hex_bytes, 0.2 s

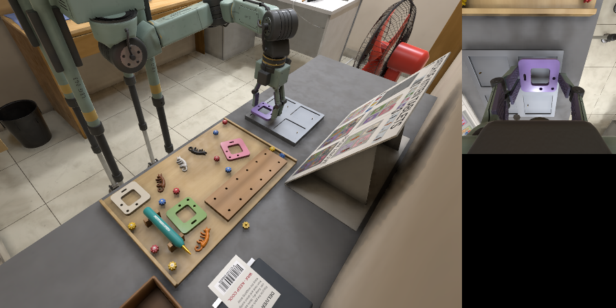R 128 473 660, 0 100 0, -75 0 67, 71. Base. Camera 520, 2 72 69, 100 -3 0

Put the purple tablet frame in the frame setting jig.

7FD7F6830800800800786800800800
